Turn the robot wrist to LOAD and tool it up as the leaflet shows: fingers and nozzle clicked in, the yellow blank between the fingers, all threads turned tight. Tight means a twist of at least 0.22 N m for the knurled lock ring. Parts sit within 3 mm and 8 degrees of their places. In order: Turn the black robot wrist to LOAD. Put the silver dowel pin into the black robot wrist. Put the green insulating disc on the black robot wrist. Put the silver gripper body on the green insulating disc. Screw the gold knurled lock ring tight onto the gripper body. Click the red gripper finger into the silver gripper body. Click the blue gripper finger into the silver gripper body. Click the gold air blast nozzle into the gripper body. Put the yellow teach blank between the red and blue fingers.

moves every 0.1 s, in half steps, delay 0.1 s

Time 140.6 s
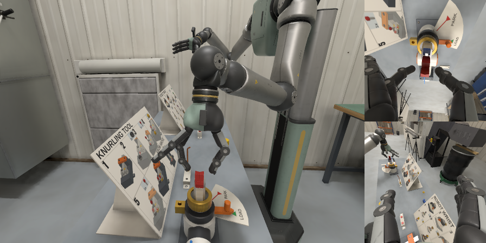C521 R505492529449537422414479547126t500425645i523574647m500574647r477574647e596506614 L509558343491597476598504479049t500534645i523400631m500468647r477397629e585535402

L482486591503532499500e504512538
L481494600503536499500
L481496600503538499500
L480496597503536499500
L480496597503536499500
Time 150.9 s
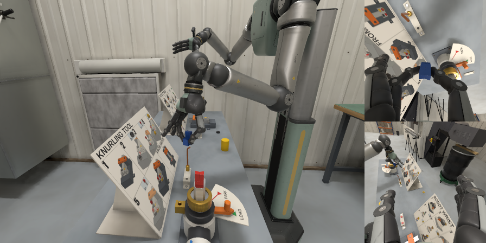C521 R505492529449537422414479547126t500425645i523574647m500574647r477574647e596506614 L505562373489597481585500447013t500516644i523420644m500485646r477416643e591539410

L520484410499464502500
L520484410497466501500
L518484414497466501500
L516486420499468502500
L514490438499474502500
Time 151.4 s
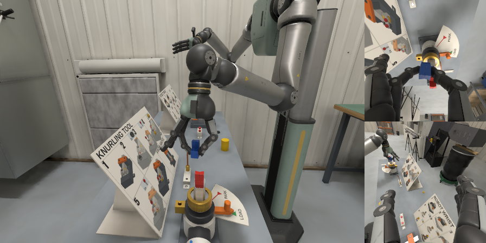C521 R505492529449537422414479547126t500425645i523574647m500574647r477574647e596506614 L509559351494597477597500475013t500516644i523420644m500485646r477416643e587535400

L511492457497482501500
L507492478
L504496493500498500500
hold
L502498501
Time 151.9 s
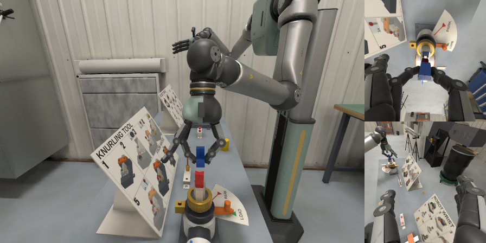C521 R505492529449537422414479547126t500425645i523574647m500574647r477574647e596506614 L510558343497597476599500486013t500516644i523420644m500485646r477416643e586533396

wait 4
L502498501
hold
hold
L503514507501502503500
L503528509502504504500
L505528508502504504500
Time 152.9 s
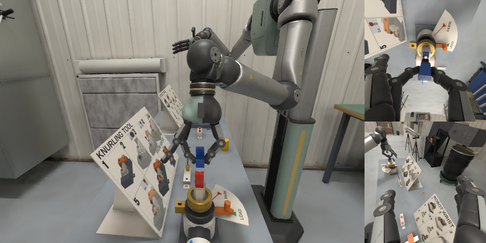C521 R505492529449537422414479547126t500425645i523574647m500574647r477574647e596506614 L510560343496597477599501485013t500516644i523420644m500485646r477416643e587534399

L502520504
L502518501
L502518501
hold
hold
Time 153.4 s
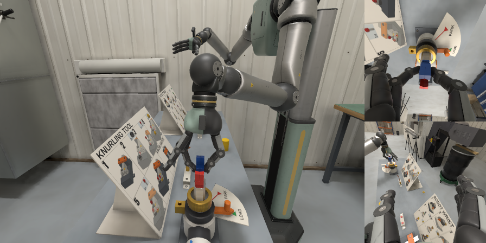C521 R505492529449537422414479547126t500425645i523574647m500574647r477574647e596506614 L510566344494597477599502484013t500516644i523420644m500485646r477416643e588535401

hold
L502508501
L502518501
L503520499
L502520501
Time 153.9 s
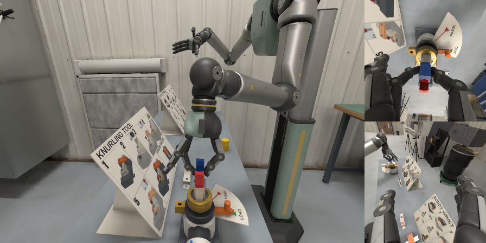C521 R506492529449537422414479547126t500425645i523574647m500574647r477574647e596506614 L510568344493597477599503484013t500516644i523420644m500485646r477416643e588535401

L500520500
L501520498
hold
hold
L502504501
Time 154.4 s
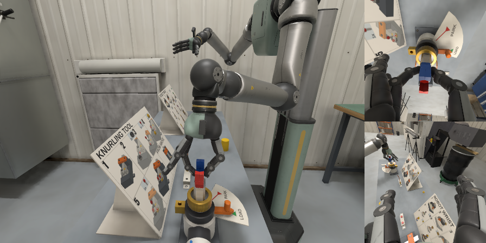C521 R506492529449536422414479547126t500425645i523574647m500574647r477574647e596506614 L510568344493597477599503484013t500516644i523420644m500486646r477416643e588535401

L502492501
L502492501
hold
hold
hold
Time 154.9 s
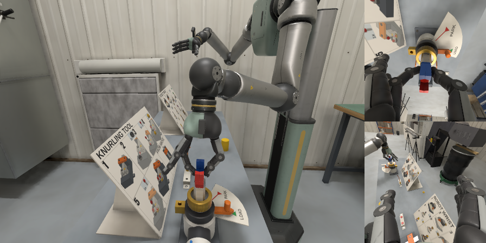C521 R505492529449537422414479547126t500425645i523574647m500574647r477574647e596506614 L510568344494597478599502484014t500517644i523420645m500486646r477417643e588536401

L502496501t500482492i500501500m500529485r500496497
L501498503t500494498m500510496r500499499
Lt500501500i500499500m500500501r500499500
Li500499500m500499500
hold
Lt500500499m500500499
Lt500503500i500496498m500496500r500496498
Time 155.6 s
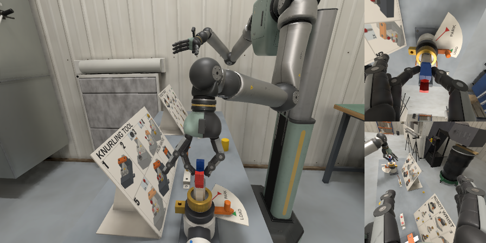C521 R505492529449537422414479547126t500425645i523574647m500574647r477574647e596506614 L510568344494597477599502484018t500520644i523419644m500484646r477416643e588535401

Lt500506500i500490494m500493500r500492495
Lt500507500i500488493r500491494
Lt500504500i500488492r500488491
Lt500501500i500490493
Li500492493r500495496
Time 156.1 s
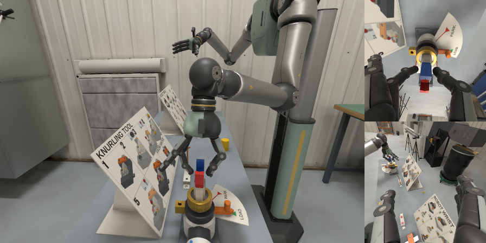C521 R505492529449537422414479547126t500425645i523574647m500574647r477574647e596506614 L510568344494597477599502484031t500526644i523406636m500477646r477405635e588535401

Li500492493r500496496
Lr500496496
Li500496496
Li500496496
L503498499t500501500i500497498m500498500
L504478505i500498498
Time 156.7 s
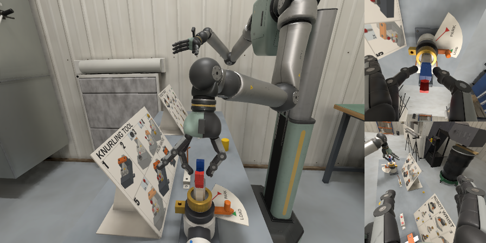C521 R505492529449537422414479547126t500425645i523574647m500574647r477574647e596506614 L510568344494597477599502484031t500525644i523401633m500477646r477402633e588535401

L505452510i500496497
L505436518500502500500
L502434523501506498500
L493456529502516497500
L483484534502528494500
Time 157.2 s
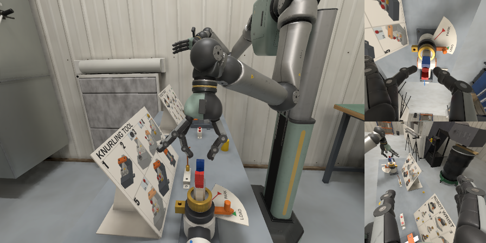C521 R505492529449537422414479547126t500425645i523574647m500574647r477574647e596506614 L510554348493597478598502480034t500526644i523398630m500475647r477402633e585535400

L477500540500534493500
L474502540500534493500
L475502539500534493500
L477502540500536493500
L477502540499536494500
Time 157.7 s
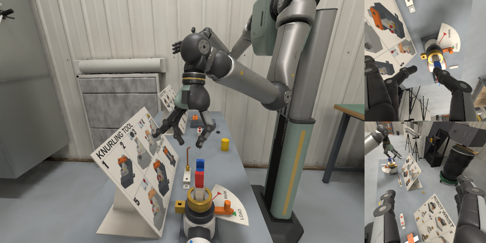C521 R505492529449537422414479547126t500425645i523574647m500574647r477574647e596506614 L503554359493598480586496450034t500526644i523399630m500475647r477402633e581535404

L476502541499536494500
L476502541497536493500
L477502540497534493500
L480504539499534494500
L480508542499536494500
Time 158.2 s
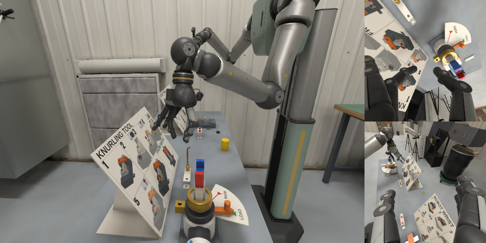C521 R505492529449537422414479547126t500425645i523574647m500574647r477574647e596506614 L496555371493598480564490424034t500526644i523399630m500475647r477402633e578535409

L484508540499536494500
L487510542500536496500
L491512544500536496500
L493514543500536496500
L497518541502536497500
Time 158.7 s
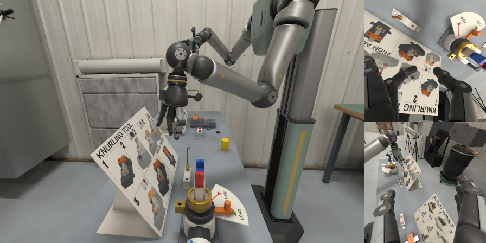C521 R505492529449537422414479547126t500425645i523574647m500574647r477574647e596506614 L492559384491598483530487406034t500526644i523399630m500475647r477402633e577536415

L499520542503536495500
L503522543503534495500
L506524542503534495500
L509526541504534493500
L511526543504534493500
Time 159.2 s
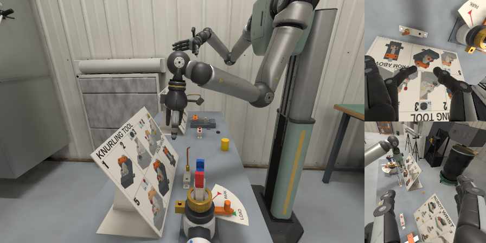C521 R505492529449537422414479547126t500425645i523574647m500574647r477574647e596506614 L492565396491599490496489401034t500526644i523399630m500475647r477402633e578538424

L513528542503536492500
L516528539503536492500
L513528535504534491500
L513528532502534489500
L512528529501534491500
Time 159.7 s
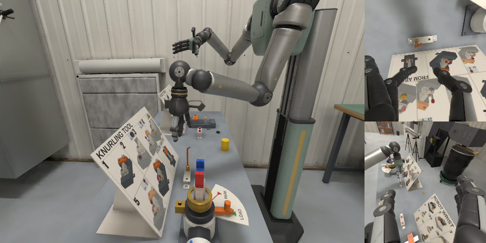C521 R505492529449537422414479547126t500425645i523574647m500574647r477574647e596506614 L495572406496600494465493406034t500526644i523399630m500475647r477402633e580539430

L513528525499534490500
L512528522499536490500
L511526519497534491500
L509524515497534491500
L510524511497534491500
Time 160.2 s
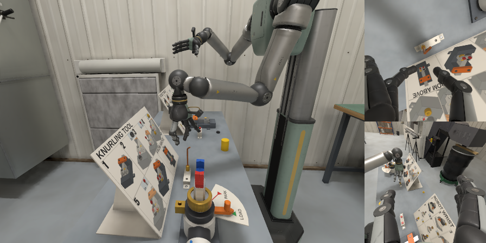C521 R505492529449537422414479547126t500425645i523574647m500574647r477574647e596506614 L498580412503600492436496423034t500526644i523399630m500475647r477402633e581539431

L510524506494534491500
L509526504492534490500
L511524502493534493500
L510522499492534495500
L509524497490534494500
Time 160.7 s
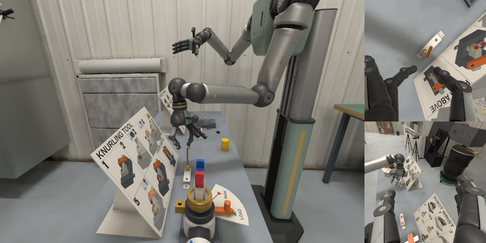C521 R505492529449537422414479547126t500425645i523574647m500574647r477574647e596506614 L501587414508598484414498449034t500526644i523399630m500475647r477402633e583539426

L508524498490534494500
L510522499492534495500
L510522499491534496500
L508522498491532496500
L509520497491530496500
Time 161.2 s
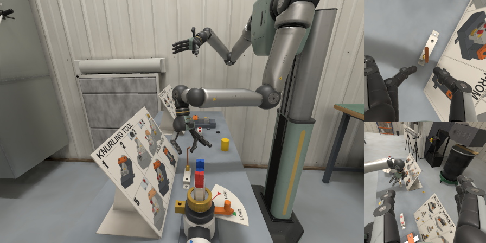C521 R505492529449537422414479547126t500425645i523574647m500574647r477574647e596506614 L503594414505596472402499479034t500526644i523399630m500475647r477402633e585539418

L508516498492524497500
L506512499496516500500
L503506499497510501500
hold
L503498499
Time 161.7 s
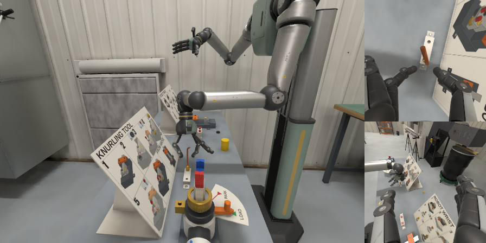C521 R505492529449537422414479547126t500425645i523574647m500574647r477574647e596506614 L504597413501594466400500497034t500526644i523399630m500475647r477402633e585538412

hold
hold
L503514492m500501500r500495496
L504530486
L505538482t500494499i500500499m500510498r500497497
L502536482501500498500t500500501i500499499m500501500r500497497
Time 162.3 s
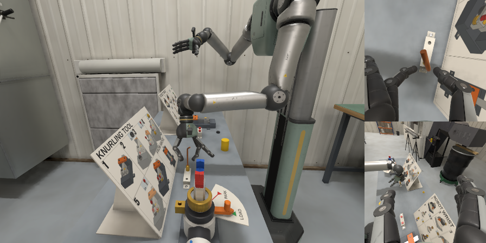C521 R505492529449537422414479547126t500425645i523574647m500574647r477574647e596506614 L505604410502594466400500496027t500524644i523400632m500480646r477400632e585537408

L501530487t500499500m500502500r500498498
L501522491t500490497i500499499m500514495r500499499
L502512494t500499500i500497497m500499500r500497497
Li500496496r500496496
Li500496496m500492503r500496496
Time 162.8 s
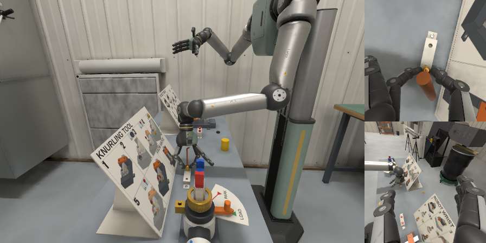C521 R505492529449537422414479547126t500425645i523574647m500574647r477574647e596506614 L504609409502594466400501496022t500521644i523401632m500482645r477401633e583535404

Lt500502501i500497498
hold
Li500497497
Lt500499500m500502500
L501500498t500495500m500505500
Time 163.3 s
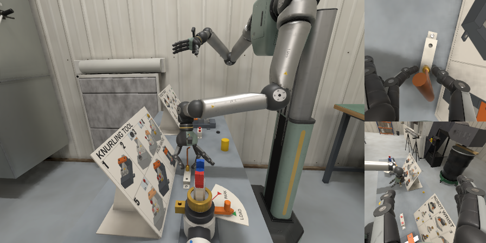C521 R505492529449537422414479547126t500425645i523574647m500574647r477574647e596506614 L504609409502594466400501496026t500523645i523398629m500479647r477402633e583535404

Lm500505500
Lt500495500m500505500
L501498498t500495500m500506500
Lt500495500m500505500
Lt500495500m500506500
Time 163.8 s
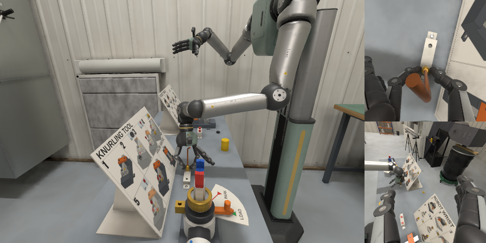C521 R505492529449537422414479547126t500425645i523574647m500574647r477574647e596506614 L504609408502594466400501496013t500517645i523398629m500486647r477402633e583535404

Lt500495498i500501501m500508496r500496496
Lt500486494i500505504m500523489r500498499
Lt500478488i500506505m500534479r500501501
Lt500476487i500506505m500536477r500505504
Lt500475487i500506505m500537477r500507505
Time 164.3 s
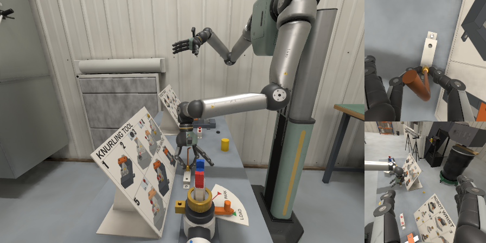C521 R505492529449537422414479547126t500425645i523574647m500574647r477574647e596506614 L504609408502594466400501496009t500514644i523404634m500488646r477404635e583535404

Li500507505r500507505
L501494498t500476488i500507505
L501480498i500507504r500506504
L501468498i500507504
L500464488499494502500i500507504
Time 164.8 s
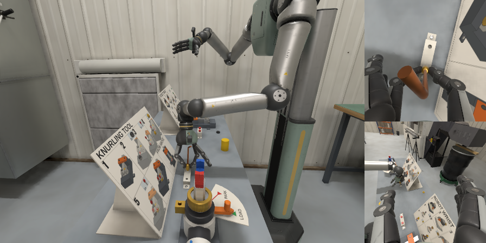C521 R505492529449537422414479547126t500425645i523574647m500574647r477574647e596506614 L504605408502594466400501496009t500514644i523413641m500488646r477413641e584536406

L501466472499488502500i500507504r500502501
L500470452500480500500
L496470436500470500500
L494468425498466499500i500502501r500502501e482496498
L492466421498464499500
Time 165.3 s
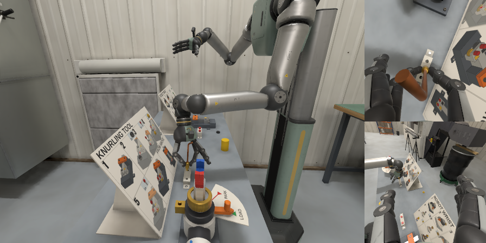C521 R505492529449537422414479547126t500425645i523574647m500574647r477574647e596506614 L503596392511594467404501471009t500514644i523420645m500488646r477416642e583537409

L491468418500464500500
L488468419499466502500i500501500r500502501
L488470419499466502500
L488470419499464502500
L488470423500464500500
